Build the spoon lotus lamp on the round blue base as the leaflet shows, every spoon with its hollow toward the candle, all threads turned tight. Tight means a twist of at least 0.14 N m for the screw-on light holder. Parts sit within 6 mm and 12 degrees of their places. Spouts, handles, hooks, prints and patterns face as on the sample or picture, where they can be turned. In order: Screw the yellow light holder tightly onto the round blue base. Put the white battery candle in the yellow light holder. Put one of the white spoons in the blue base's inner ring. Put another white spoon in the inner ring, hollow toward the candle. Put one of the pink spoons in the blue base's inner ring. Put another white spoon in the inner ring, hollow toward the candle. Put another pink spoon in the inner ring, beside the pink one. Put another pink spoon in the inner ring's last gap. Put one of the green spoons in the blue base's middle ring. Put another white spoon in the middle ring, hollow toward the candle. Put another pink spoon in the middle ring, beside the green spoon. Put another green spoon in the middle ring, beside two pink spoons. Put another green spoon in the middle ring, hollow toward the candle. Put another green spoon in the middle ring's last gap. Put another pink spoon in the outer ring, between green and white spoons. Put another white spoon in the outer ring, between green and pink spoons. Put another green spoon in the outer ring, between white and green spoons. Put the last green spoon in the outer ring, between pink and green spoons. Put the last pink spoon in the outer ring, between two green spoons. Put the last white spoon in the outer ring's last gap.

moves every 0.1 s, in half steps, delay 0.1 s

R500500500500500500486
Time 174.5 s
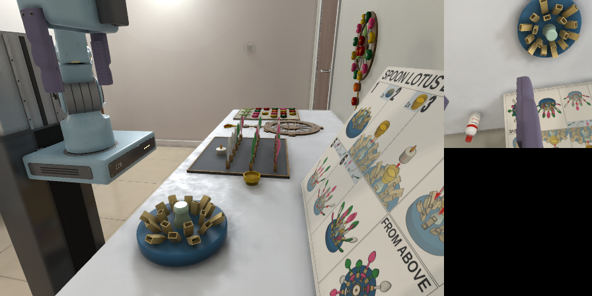C519 R457507336500600500521500598072e415435402

R506504506
R516512516
R533528537500494500500
R549546557500486500500
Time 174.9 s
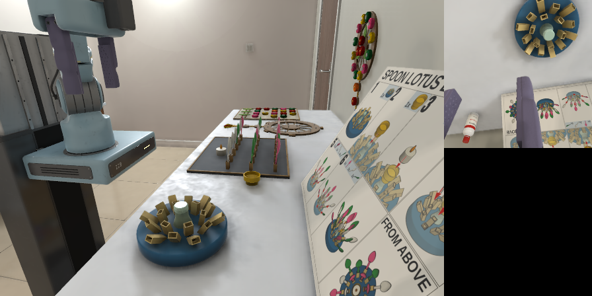C519 R460508338500600500521500598058e415435402

R558560573500472500500
R558568579500454500500
R552572579500440500500
R548574579500434500500
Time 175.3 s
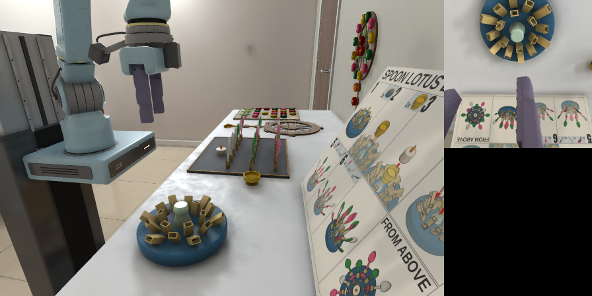C519 R472522354500600500494500600058e420435406

R550574577500432500500
R550572575500432500500
R552574575500430498500
R552572575500432498500
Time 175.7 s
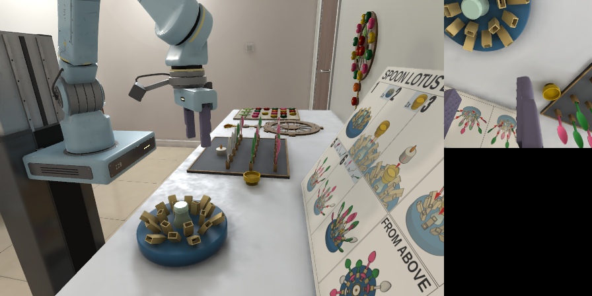C519 R482538370500600500445500584058e426438405

R554568573500434500500
R558566571500432500500
R560562574500436500500
R564558576500444498500
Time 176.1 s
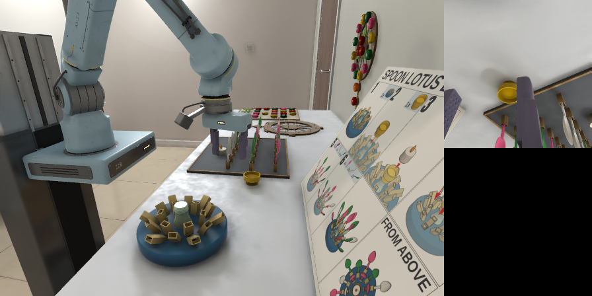C519 R495553386500600500411500546058e437445404

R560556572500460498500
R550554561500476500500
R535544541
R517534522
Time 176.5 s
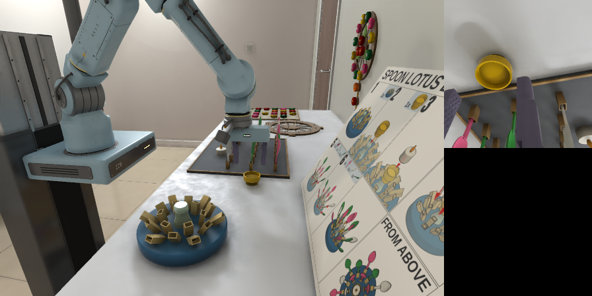C519 R507565400500600500402500521058e450454406

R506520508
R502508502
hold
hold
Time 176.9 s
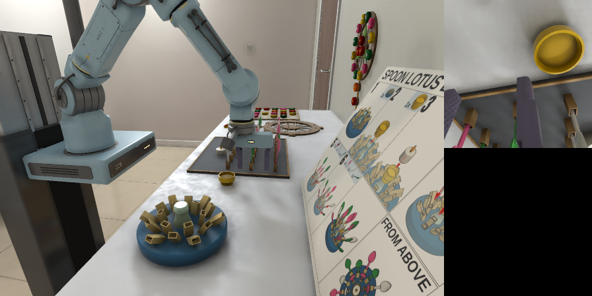C519 R508569402500600500402500521058e454457407

hold
hold
R494490500
R486480502
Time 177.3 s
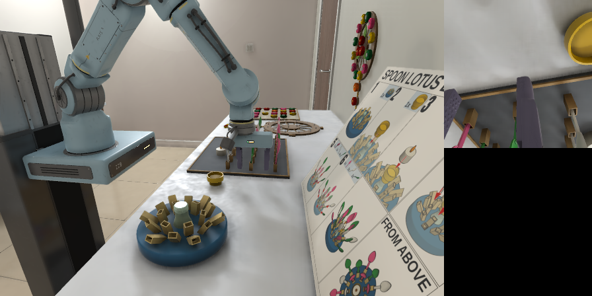C519 R508568402500600500402500521058e454457407

R460480505
R436486506
R422490500
R424496496
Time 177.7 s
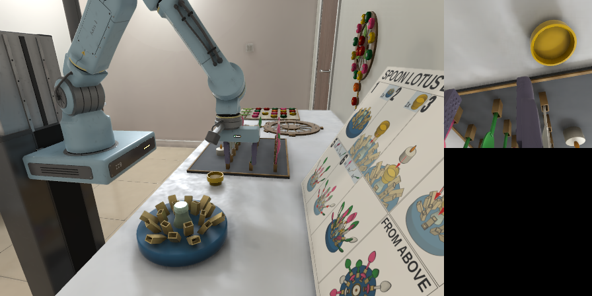C519 R496564403500600500402500521058e446449408

R436508498
R452518503
R474522501
R488522500500498500500
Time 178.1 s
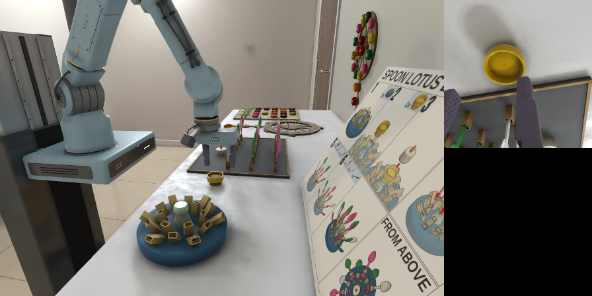C519 R486567403500600500402500521058e442447408

R498514500
hold
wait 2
R498500502
R496502502
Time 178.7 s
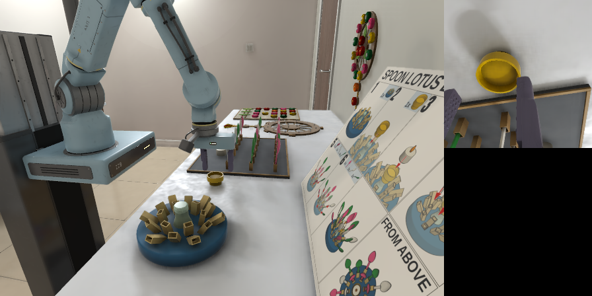C519 R485569403500600500402500521058e444448407

R494506502502500500500
R492512502
R494524500
R498532500
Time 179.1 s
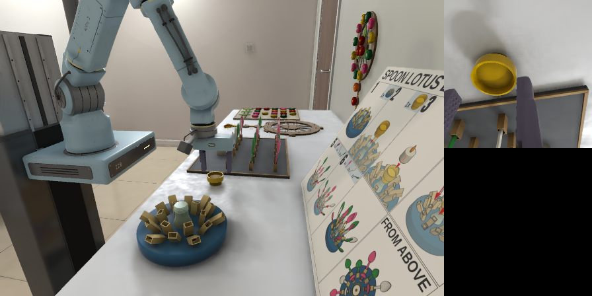C519 R484571403500600501402500521058e444449407

R502526500
R504512500500500500481
R506504498
hold
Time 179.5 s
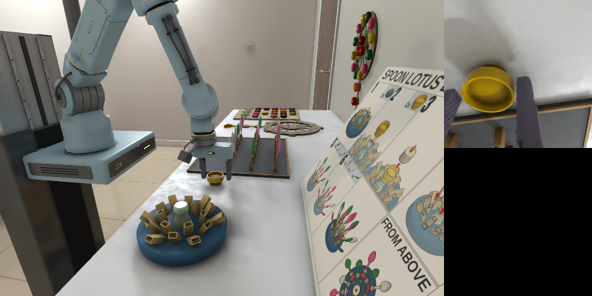C519 R484576403500600501402500521051e448452406

R502500500
hold
hold
R500486498500500500492
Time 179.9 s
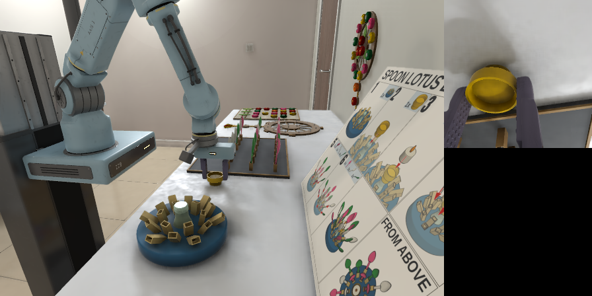C519 R484576403500600501402500521045e448452406

R498472490
R493462464500496500500
R486458434500492500500
R480456407500486500500
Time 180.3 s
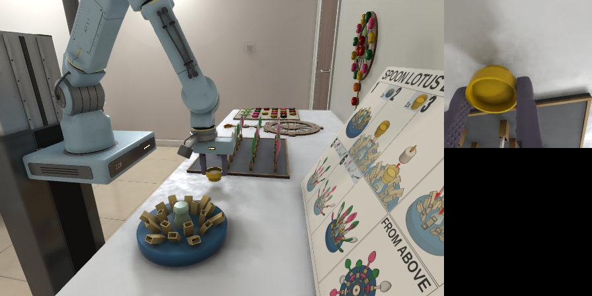C519 R483570398500600500402500518044e440448402

R475460395500478500500
R469462389500474500500
R465460391500474500500
R467462391498476500500
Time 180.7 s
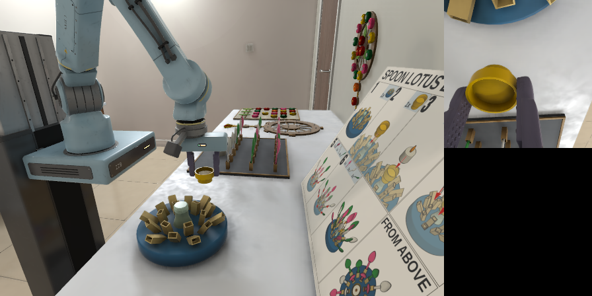C519 R478562378500600500400500505044e429447393

R473470391498476500500
R478484403500482500500
R482496424500490500500
R491506454
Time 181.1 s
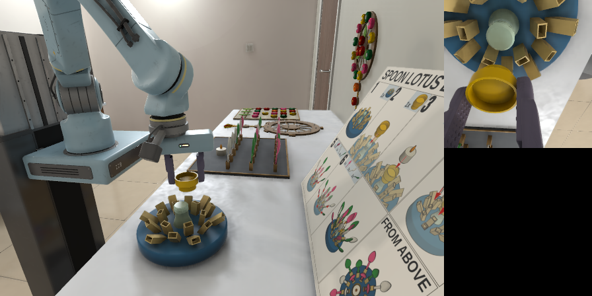C519 R472555356500600500401500489044e419449383

R497514478
R498512492
hold
hold
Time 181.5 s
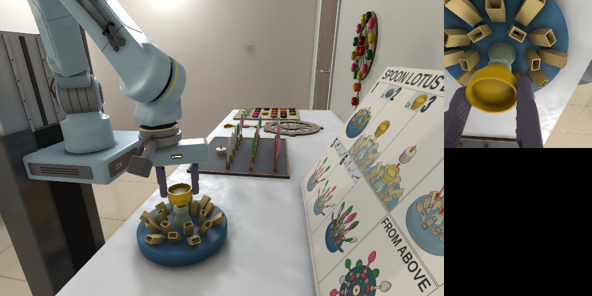C519 R470557349500600500401500487044e418452380

hold
R500504502
R500508502
R500514500
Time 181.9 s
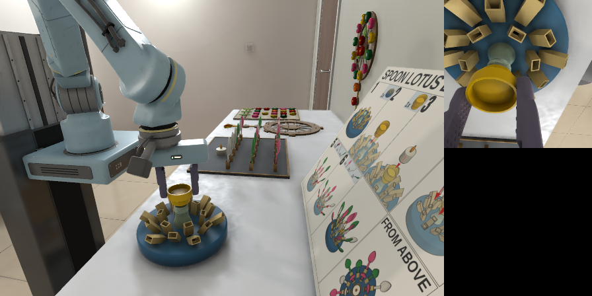C519 R470558349500600500401500487044e418452380

R500518500
R500518500
R500510500
R500504502500510500500
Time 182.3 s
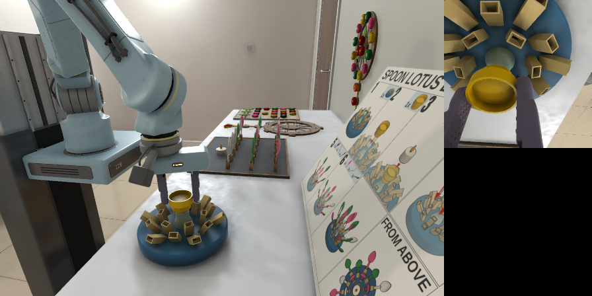C519 R470561349500600500401500487044e419454378

R500504504500524500500
R500504510500554500500
R502506516500582500500
R506506518500600500500
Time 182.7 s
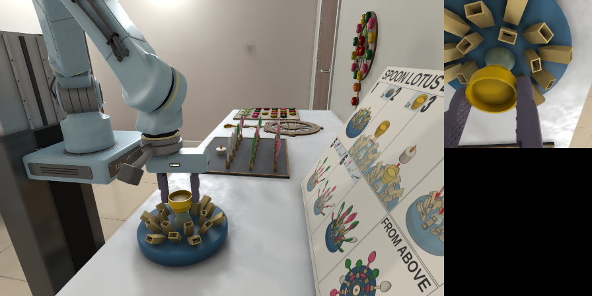C519 R471561351500600500401500515044e421453380

R510506518500608500500
R514506516500608500500
R516506514500610500500
R518506510500610500500
